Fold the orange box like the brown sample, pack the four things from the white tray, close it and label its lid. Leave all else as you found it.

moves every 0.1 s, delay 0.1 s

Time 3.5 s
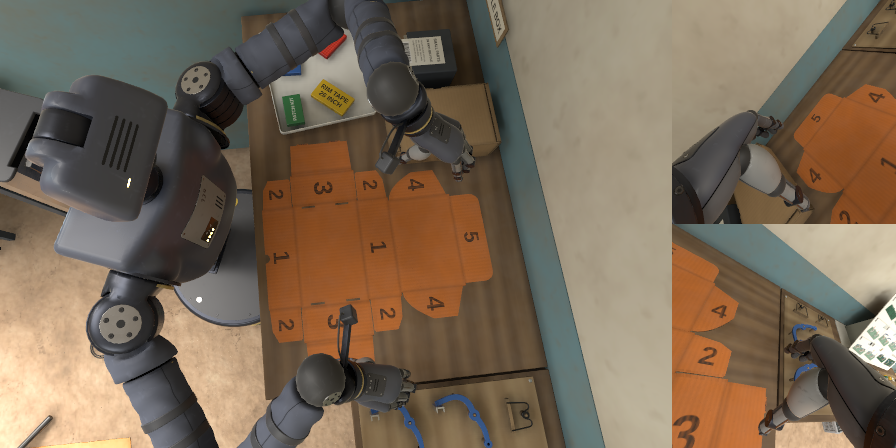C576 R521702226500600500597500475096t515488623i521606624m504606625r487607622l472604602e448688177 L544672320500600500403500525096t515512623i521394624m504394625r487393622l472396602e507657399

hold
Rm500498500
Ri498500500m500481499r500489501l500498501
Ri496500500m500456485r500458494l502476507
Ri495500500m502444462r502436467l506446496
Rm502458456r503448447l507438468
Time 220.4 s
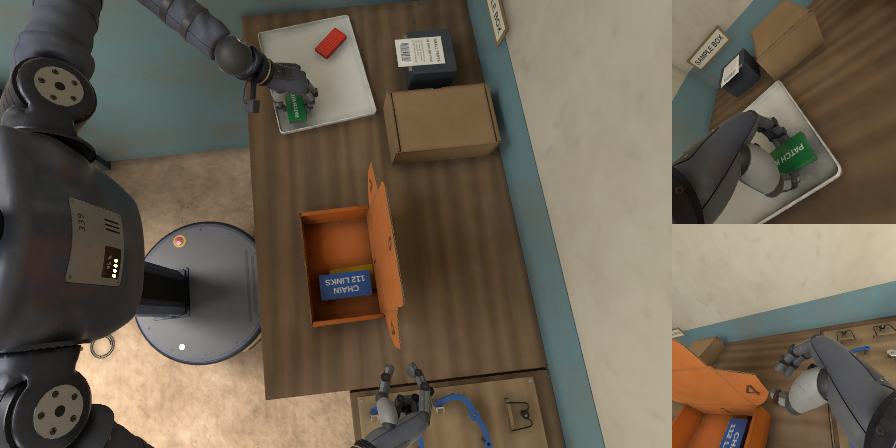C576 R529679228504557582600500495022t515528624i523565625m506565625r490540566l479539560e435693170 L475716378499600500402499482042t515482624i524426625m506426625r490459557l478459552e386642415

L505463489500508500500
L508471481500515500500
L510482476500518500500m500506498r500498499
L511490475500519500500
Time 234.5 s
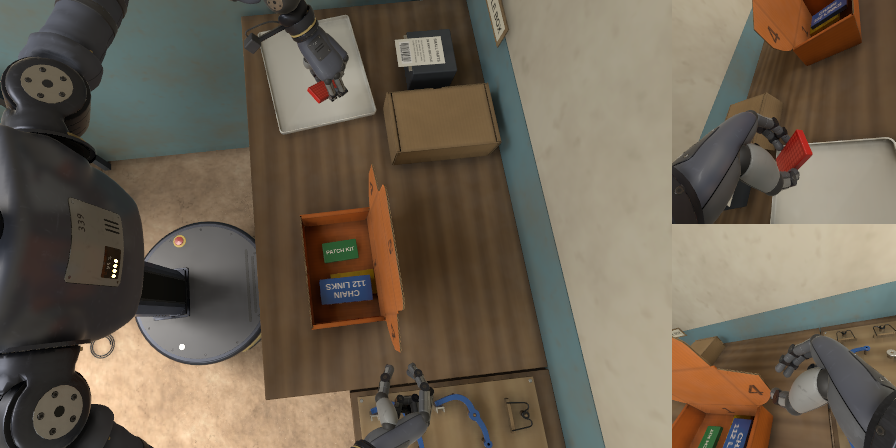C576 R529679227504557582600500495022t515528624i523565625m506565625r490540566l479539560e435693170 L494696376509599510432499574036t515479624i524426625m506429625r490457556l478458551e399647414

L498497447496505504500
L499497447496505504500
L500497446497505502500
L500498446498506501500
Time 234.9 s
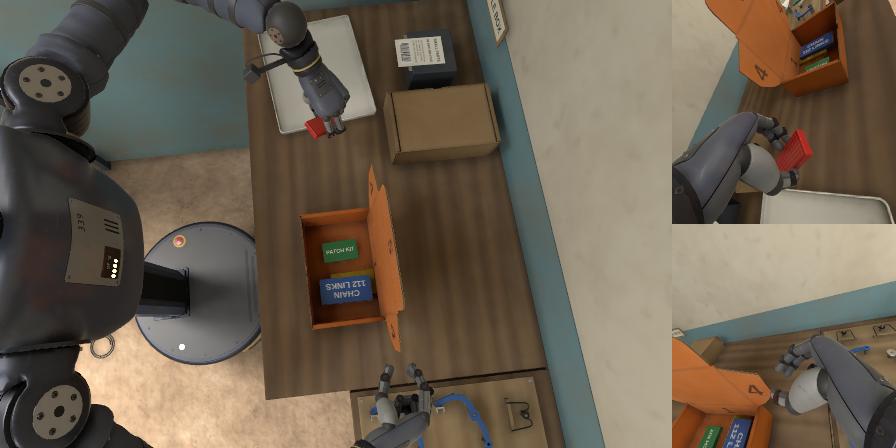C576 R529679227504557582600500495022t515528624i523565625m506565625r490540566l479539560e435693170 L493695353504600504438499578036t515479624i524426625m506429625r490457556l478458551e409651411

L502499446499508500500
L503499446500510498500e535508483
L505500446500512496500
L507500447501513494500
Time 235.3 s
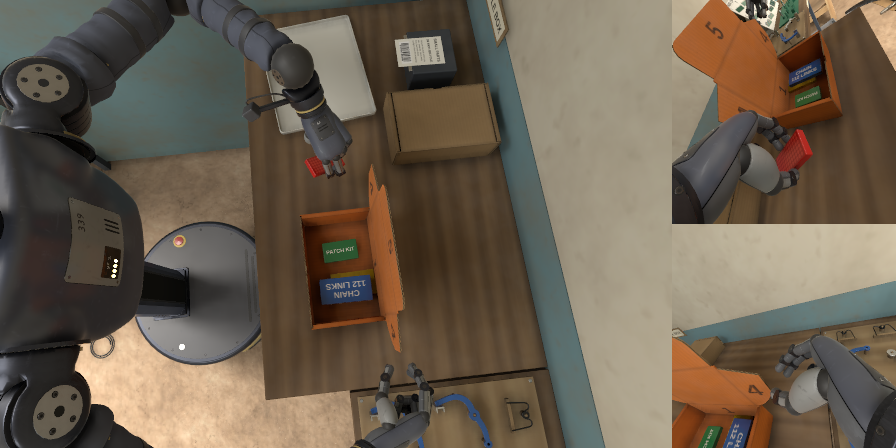C576 R529679227504557582600500495022t515528624i523565625m506565625r490540566l479539560e435693170 L495695330506600503448500586036t515479624i524426625m506429625r490457556l478458551e422656405

L508501447502514493500
L509501447503515492500t501492499i499506499m501503499
L510502448503515492500
L509502450503514492500
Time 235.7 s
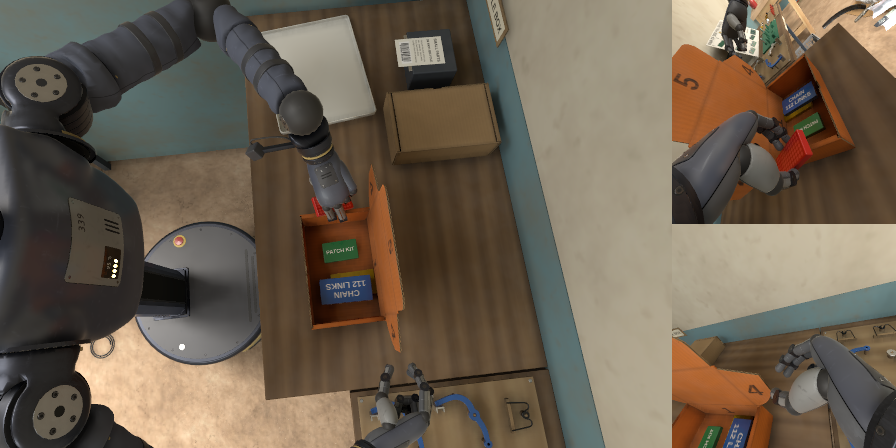C576 R529679227504557582600500495022t515528624i523565625m506565625r490540566l479539560e435693170 L499695307517599504468502595036t515479624i524426625m506429625r490457556l478458551e438661394

L508501456503513492500t501490498
L506501464502511494500t501489498i498507499m500504499
L504501477501507496500t501491498i499506499m500503499
L501500490t501492499
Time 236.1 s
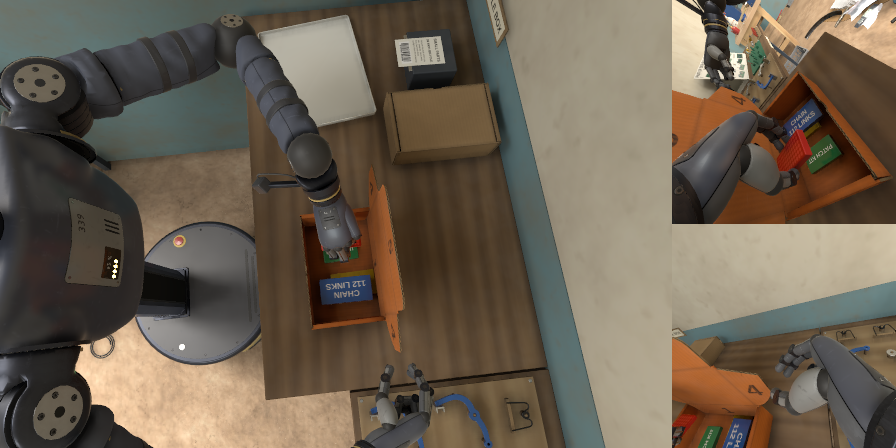C576 R529679227504557582600500495022t515528624i523565625m506565625r490540566l479539560e435693170 L503696289527596504486500599036t515479624i524426625m507429625r490457556l478458551e451663379

Li499506499
L499500501
L500500501
L500506500
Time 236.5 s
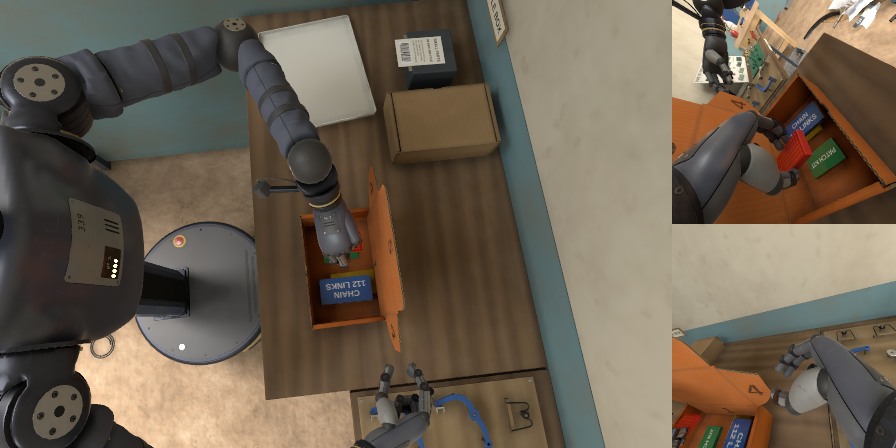C576 R529679227504557582600500495022t515528624i523565625m506565625r490540566l479539560e435693170 L503696289528596504486500599036t515479624i523426625m507429625r490457556l478458551e451663379

L500518499
L500529499500501500500
L500535498e495513498
L500534499
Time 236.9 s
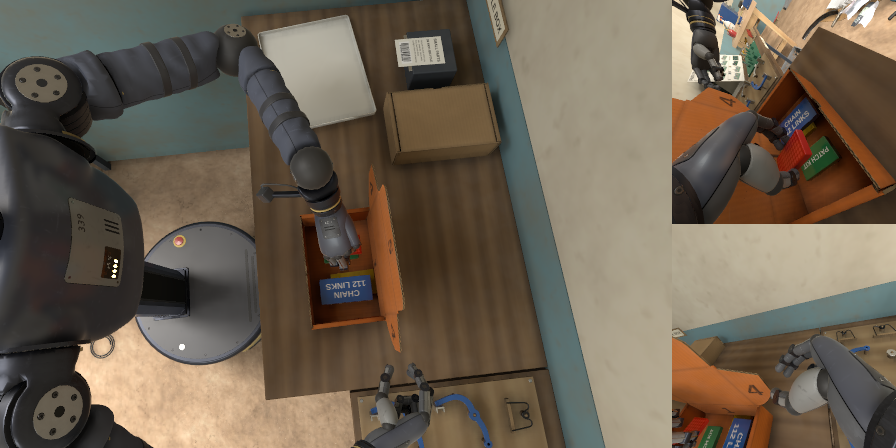C576 R529679227504557582600500495022t515528624i523565625m506565625r490540566l479539560e435693170 L503705288527596504487500599036t515479625i523426625m507429625r490457556l478458551e450666379

L500527499
L500520500
L500515500
L499511500
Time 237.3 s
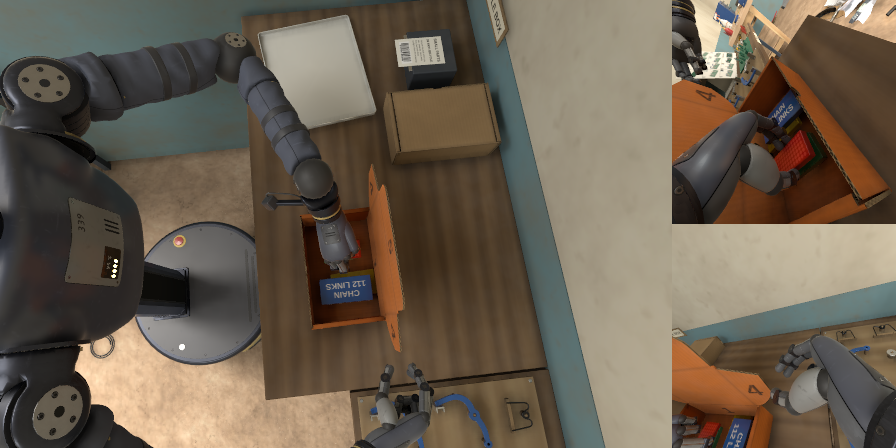C576 R529679227504557582600500495022t515528624i523565625m506565625r490540566l479539560e435693170 L503716288528596504487500599036t515479625i523427625m507430625r490457556l478458551e448671378

L500506500
hold
hold
Lt502490498
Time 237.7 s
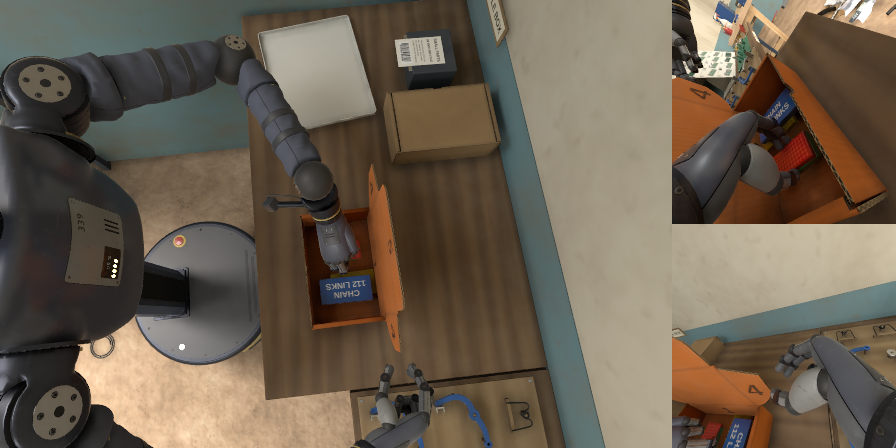C576 R529679227504557582600500495022t515528624i523565625m506565625r490540566l479539560e435693170 L503718288528596503487500599036t515480625i523427625m507430625r490457556l478458551e447673377

Lt501495499i500503500m500501500
Lt499500500i500500501m500500501
Lt500501500i500498500m500498500
Lt500503500i500497499m500496500
Lt500503500i500496499m500495500
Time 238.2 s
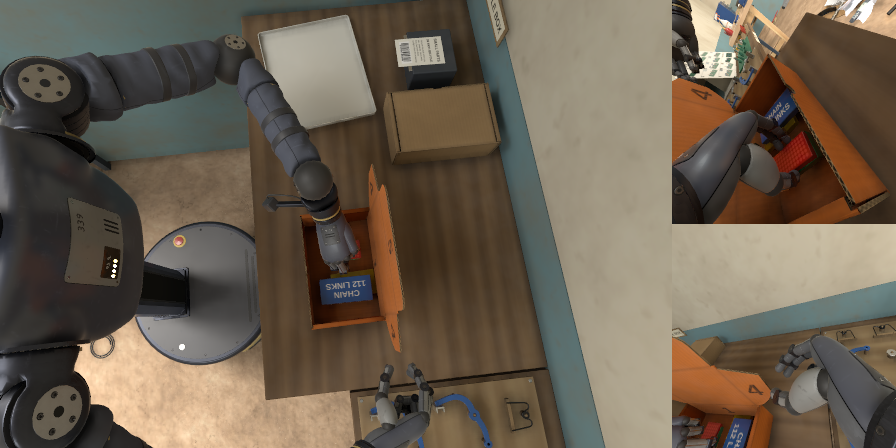C576 R528679227504557582600500495022t515528624i523565625m506565625r490540566l479539560e435693170 L503717288528596503487501599039t515481625i523426626m507430624r490457556l478458551e447672378

Lt500508500i500492500m500489501r500501502l500501501
Lm500489501r500502504l500500503
Lm500492501r500501503l500501503
Lm500498500r500501506l501502506
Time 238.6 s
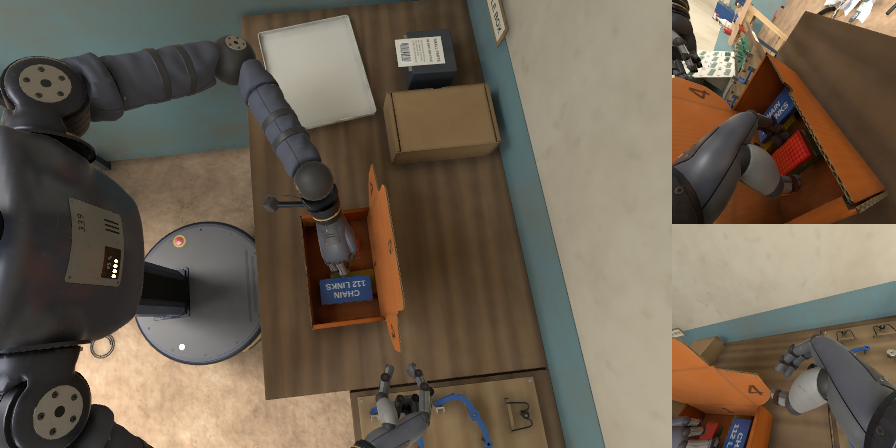C576 R529679227504557582600500495022t515528624i523565625m506565625r490540566l479539560e435693170 L503718288527596504487500599055t515488625i523418625m507418625r490459559l478459553e447673377

Li501500500
Lr500501505l500500503
Lt500499500r500500502l500500502
L499497500r500500502
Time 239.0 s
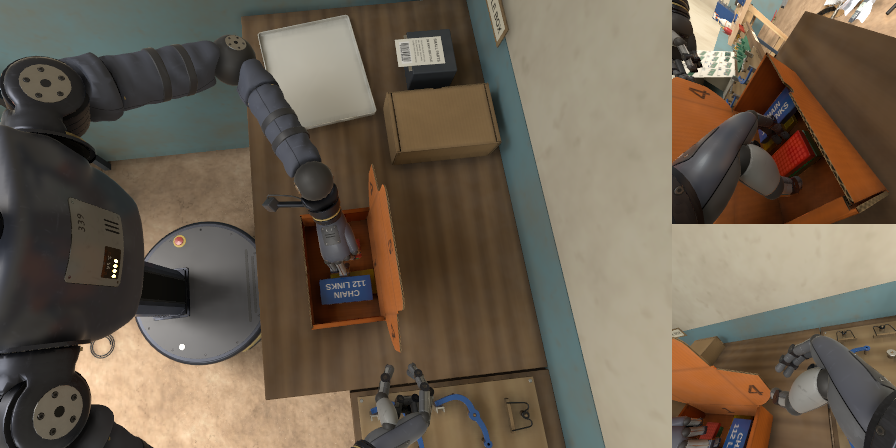C576 R529679227504557582600500495022t515528624i523565625m506565625r490540566l479539560e435693170 L503718288527596504487500599057t515490625i524418625m507417625r490460565l478460558e447673377

L499491500r500500501
L500484500
L501477500
L500469501
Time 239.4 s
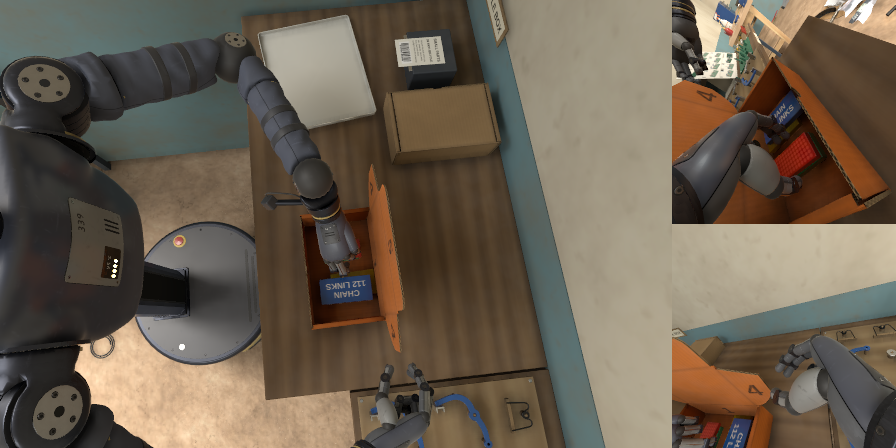C576 R529679227504557582600500495022t515528624i523565625m506565625r490540566l479539560e435693170 L503713288528596504487500599056t515489625i524418625m507418625r490460566l478461559e448671378

L499461501500499501500
L499461505498496503500
L498469511496491507500
L497480517495487510500
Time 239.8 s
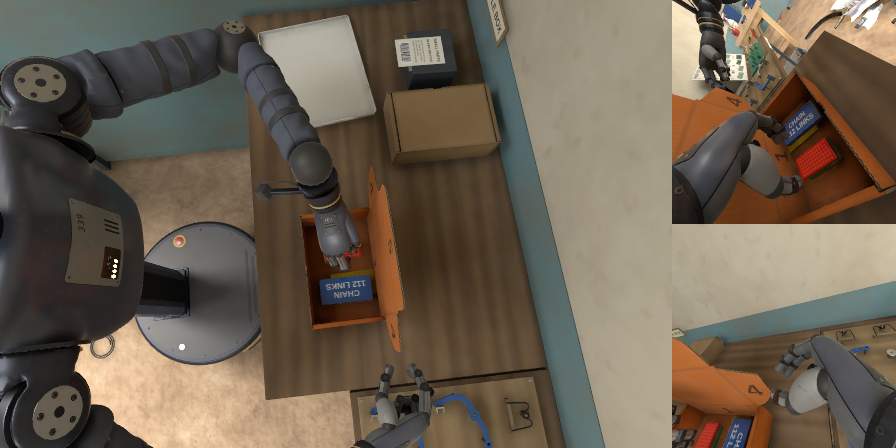C576 R529679227504557582600500495022t515528624i523565625m506565625r490540566l479539560e435693170 L502698289525597503483502599056t515489625i524418625m507418625r490460566l478461559e450665379

L497488519494486511500
L497492519494485511500
L497493519494485511500
L496494519494485511500e488495515
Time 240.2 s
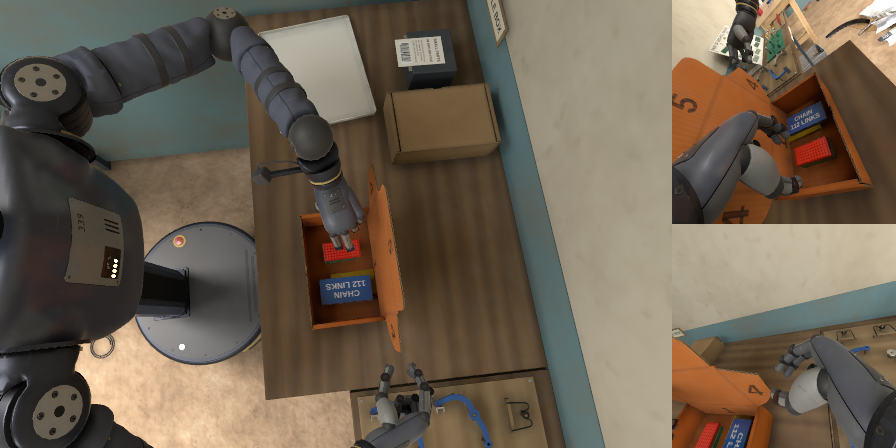C576 R529679227504557582600500495022t515528624i523565625m506565625r490540566l479539560e435693170 L500693297509600498462505592056t515489625i524418625m507418625r490460566l478461559e447663385

L496494519494486511500
L496494519494486510500
L496494519494486510500
L497494519494485511500
